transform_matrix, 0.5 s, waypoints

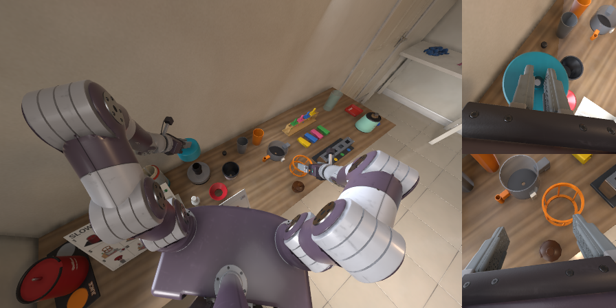R 434 -357 254, 63 12 -77, 18 -98 0, 94. L 413 256 387, 60 -28 -75, -43 -90 0, 18. Base. Camera 11 7 953, 54 6 -84, 10 -99 0
right matrix: 0.756 0.180 0.629 0.434 0.138 -0.984 0.115 -0.357 0.639 -0.001 -0.769 0.254; gripper: 0.094
left matrix: 0.676 -0.431 0.598 0.413 -0.325 -0.902 -0.284 0.256 0.662 -0.002 -0.750 0.387; gripper: 0.018
base: 0.000 0.000 0.000

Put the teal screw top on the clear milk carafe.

right matrix: 0.756 0.179 0.629 0.433 0.138 -0.984 0.114 -0.357 0.639 0.001 -0.769 0.254
left matrix: 0.752 0.016 0.660 0.357 0.010 -1.000 0.013 0.408 0.660 -0.004 -0.752 0.374; gripper: 0.000
base: 0.000 0.000 -0.001
